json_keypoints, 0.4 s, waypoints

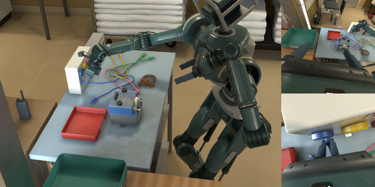R 639 -299 69, 39 -19 -90, -43 -90 0, 14. L 313 253 402, 78 -35 -51, -47 -88 -12, 110. Base. Camera 718 1364 1189, -17 -78 -60, -97 25 -4
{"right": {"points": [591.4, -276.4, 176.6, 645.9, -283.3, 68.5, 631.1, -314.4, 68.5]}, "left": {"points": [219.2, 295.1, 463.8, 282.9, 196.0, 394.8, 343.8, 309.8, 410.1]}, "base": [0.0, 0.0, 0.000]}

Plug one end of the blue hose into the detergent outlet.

{"right": {"points": [610.3, -285.7, 174.9, 663.7, -299.3, 67.8, 655.1, -317.4, 67.7]}, "left": {"points": [221.2, 294.5, 463.5, 284.6, 195.5, 394.3, 345.7, 309.3, 409.5]}, "base": [-0.4, 0.1, 0.000]}
